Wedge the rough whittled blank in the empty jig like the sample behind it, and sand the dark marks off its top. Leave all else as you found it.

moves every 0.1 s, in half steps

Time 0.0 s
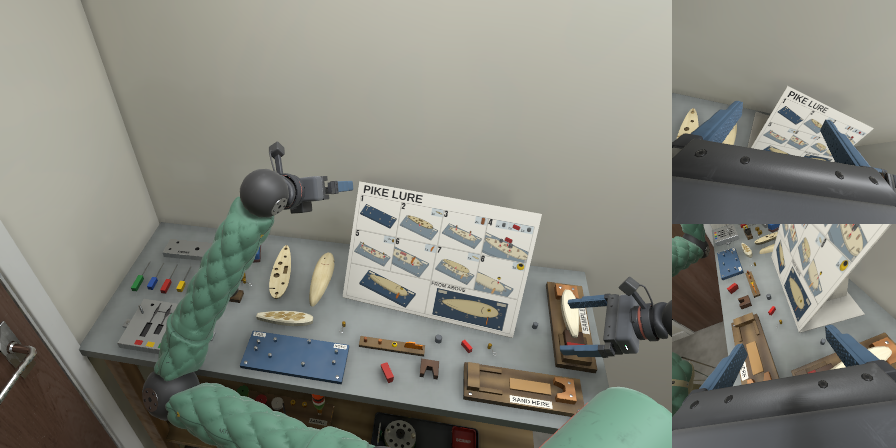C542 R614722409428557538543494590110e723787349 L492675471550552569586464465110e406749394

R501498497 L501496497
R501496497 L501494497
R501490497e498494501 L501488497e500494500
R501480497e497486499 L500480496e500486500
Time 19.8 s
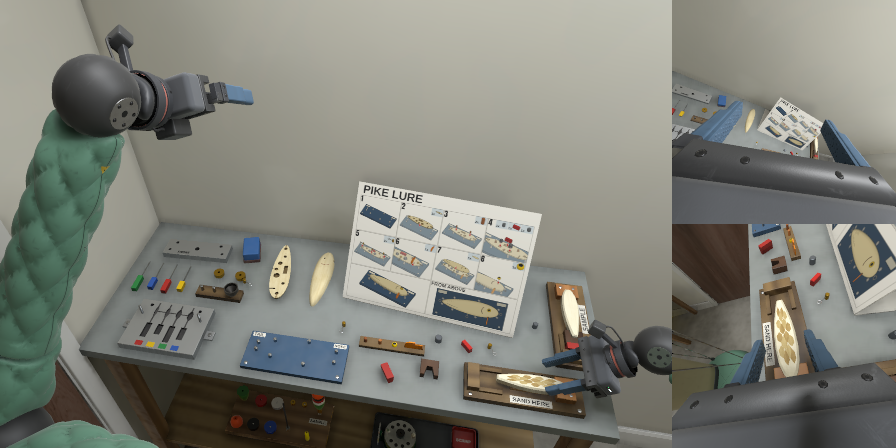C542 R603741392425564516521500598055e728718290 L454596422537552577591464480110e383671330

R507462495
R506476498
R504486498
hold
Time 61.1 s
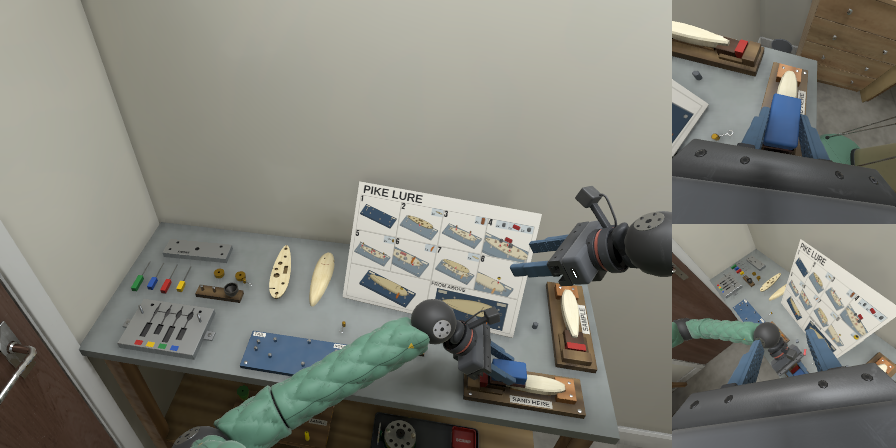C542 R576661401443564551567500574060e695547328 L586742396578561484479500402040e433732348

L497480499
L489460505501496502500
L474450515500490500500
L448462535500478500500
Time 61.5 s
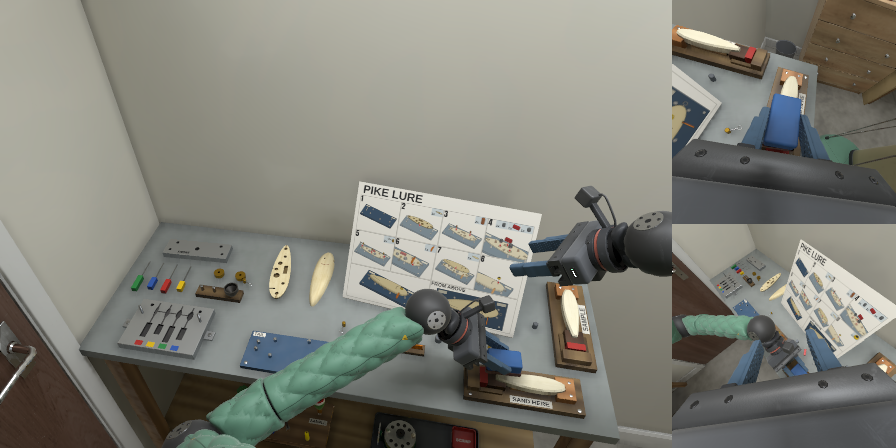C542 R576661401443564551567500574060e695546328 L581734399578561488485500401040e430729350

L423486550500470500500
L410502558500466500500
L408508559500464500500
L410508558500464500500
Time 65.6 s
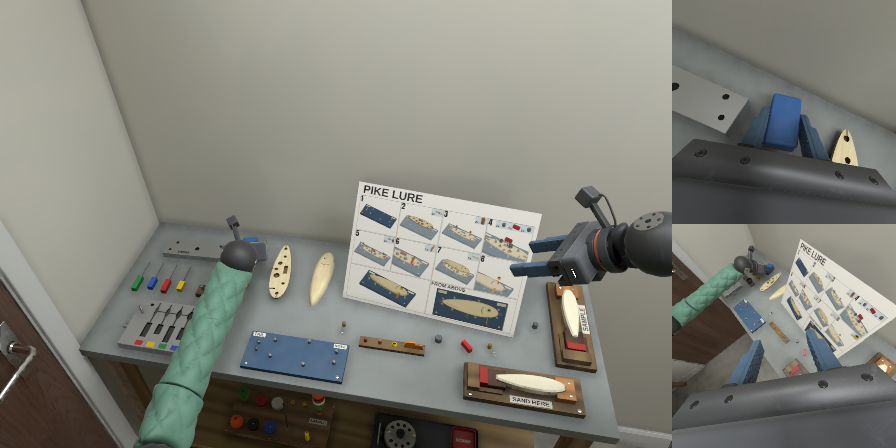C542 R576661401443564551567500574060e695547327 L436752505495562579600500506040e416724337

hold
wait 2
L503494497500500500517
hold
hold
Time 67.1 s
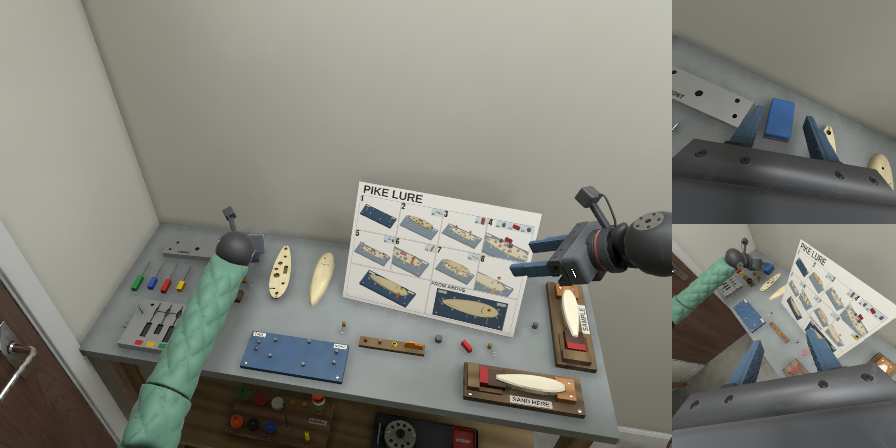C542 R576661401443564551567500574060e695547327 L436738498495562579600500507057e410720334

L505446430
L506460432
L506466443
L504478459
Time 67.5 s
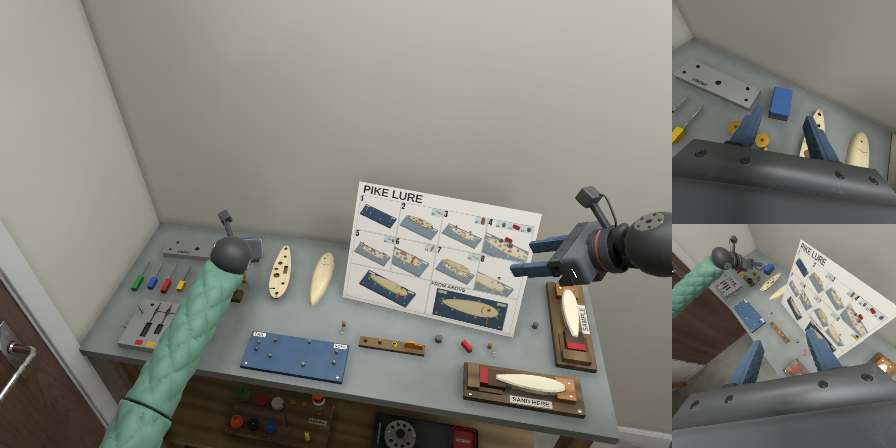C542 R576661401443564551567500574060e696547327 L437730485495561579600500507057e403716323

L502484475
L503492486
L501494493
hold
hold
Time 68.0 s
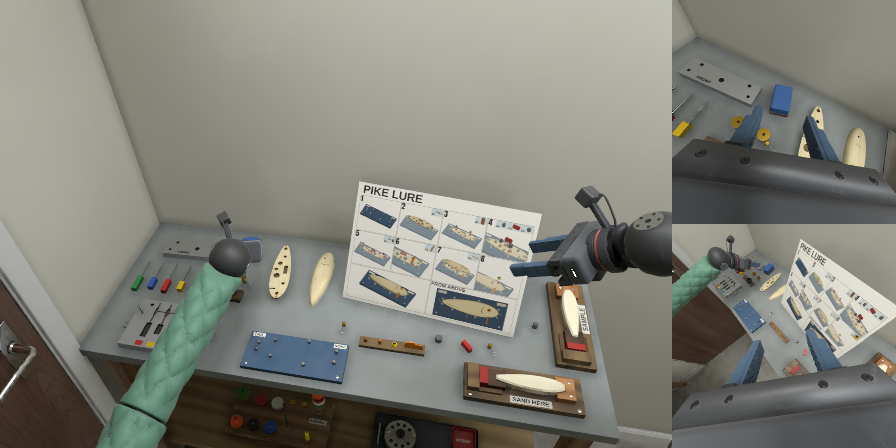C542 R576661401443564551567500574060e695547327 L438729483495562579600500506057e401715321

hold
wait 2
L503496497
hold
hold
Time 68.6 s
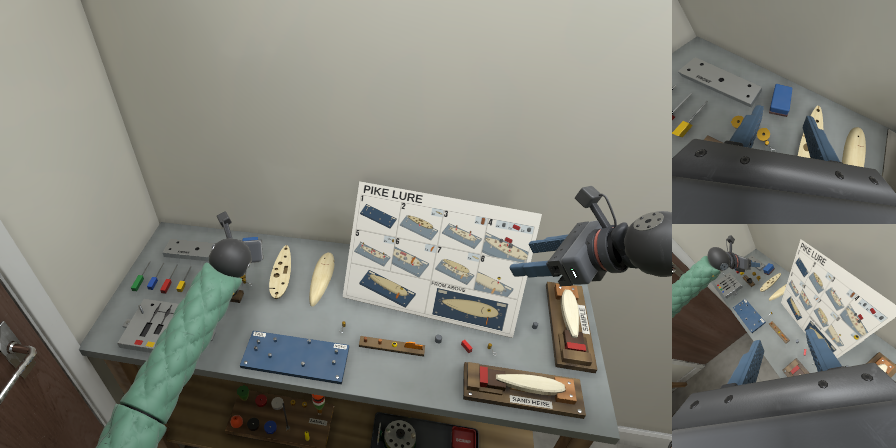C542 R576661401443564551567500574060e695547327 L438729483495562579600500506057e401715321

hold
hold
hold
hold
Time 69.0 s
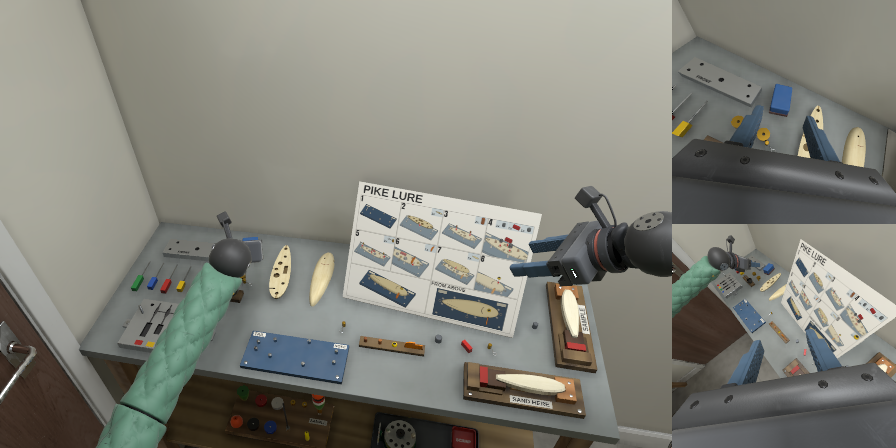C542 R576661401443564551567500574060e695547327 L438729483495562579600500506057e401715321

hold
hold
hold
hold
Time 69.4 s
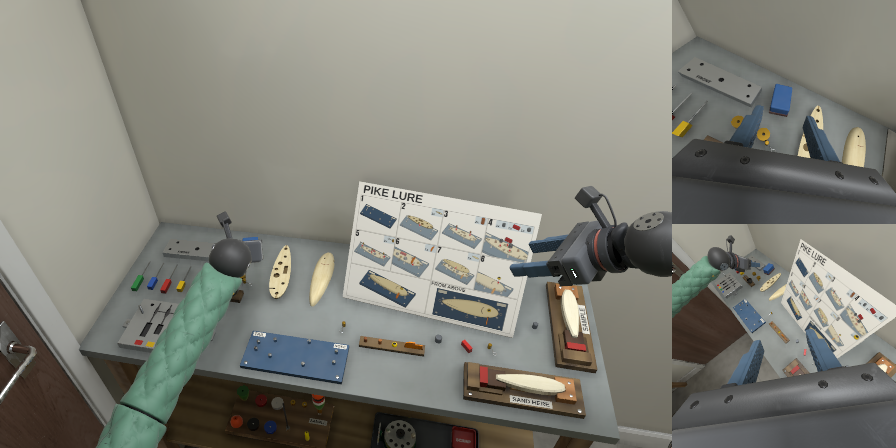C542 R576661401443564551567500574060e695547327 L438729483495562579600500506057e401715321

done
